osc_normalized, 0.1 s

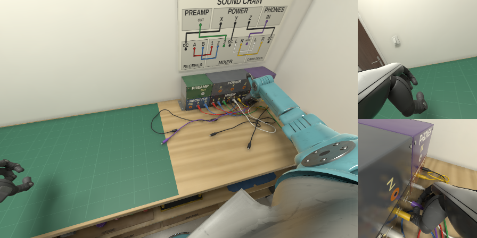R 466 -720 10, 52 11 -85, -33 -89 -32, 0, tips 18 39 105, 19 60 108, 7 45 62. L 525 242 119, 38 -28 -88, -90 -32 -29, 12, tips 17 -28 107, 17 -66 108, 6 -44 74. Base. Head -33 45. Camera 150 -44 509, 59 -39 -71, -55 -84 0

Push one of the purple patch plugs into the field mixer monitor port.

[0.002, -0.003, 0.003, 0.000, 0.000, 0.000, 1.00, 0.003, 0.016, -0.016, 0.005, -0.016, -0.016, 0.000, 0.000, 0.000, 0.000, 0.000, 0.000, 0.000, 0.000, 0.000, 0.76, 0.000, 0.000, 0.000, 0.000, 0.000, 0.000, 0.000, 0.000, 0.000, 0.000, 0.000, 0.000, 0.000, 0.000]
